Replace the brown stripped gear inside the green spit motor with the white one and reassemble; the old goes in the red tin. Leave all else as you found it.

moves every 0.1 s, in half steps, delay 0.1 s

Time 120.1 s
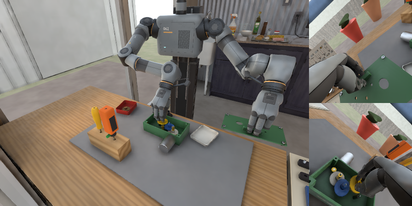C531 R506614402501600500444501417005t517535623i524557625m506556625r487542557e456564491 L582595358500600500556500583006t518463624i525440624m506442624r487462560e621578457

R500526500
R500528500499500498500
R498524501
R498516501
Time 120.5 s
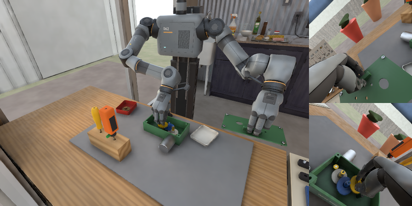C531 R506619402502600500444501417005t517535623i524557625m506556625r487542557e457566491 L582595358500600500556500583006t518463624i525440624m506442624r487462560e621578457

R501508502
hold
hold
hold
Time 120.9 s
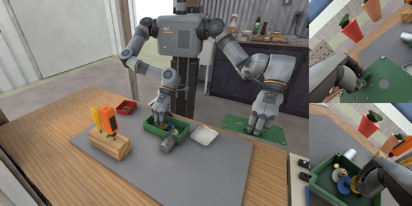C531 R506620402502600500444501417005t517535623i524557625m506556625r487542557e457566492 L582595358500600500556500583006t518463624i525440624m506442624r487462560e621578457

R500502500t501508498i500496499m500496498
Rt500501500i500499500m500499500
R501500502t500499500i500501500m500501500
Rt500499500i500501500m500502500
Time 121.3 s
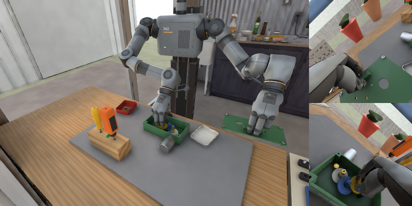C531 R506620402502600500444501417008t517533624i525559625m506557625r487542557e457566492 L582595358500600500556500583006t518463624i525440624m506442624r487462560e621578457

Rt500498500i500502500m500502500
R500496500t500498500i500503500m500503500
R500474500t500492499i501509499m500511499r500499504
R501452504t500489499i501512499m500514499r500499505e490480493
